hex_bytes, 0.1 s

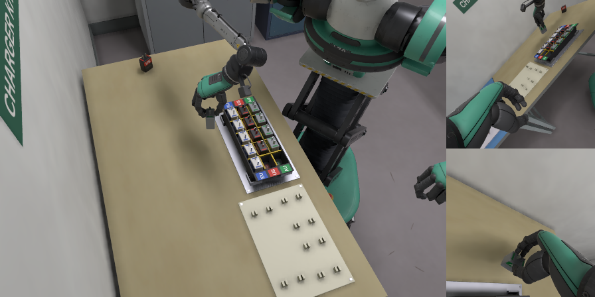R -36 811 732, -3 100 0, -100 -3 1, 22, tips 15 28 124, 24 65 125, 7 65 126, -10 42 56, -22 42 51. L 474 747 429, -5 100 0, 100 5 3, 13, tips 15 -33 124, 24 -61 126, 6 -61 125, -10 -41 66, -22 -39 60. Base. Camera 1751, 0 80 59, 100 0 0

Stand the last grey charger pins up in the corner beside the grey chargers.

8896FA7D17F77FF79EEE0800800800800800800800800800800800800800800800800800800800800800DB8800800800800800800800800800800800800800800800800800800
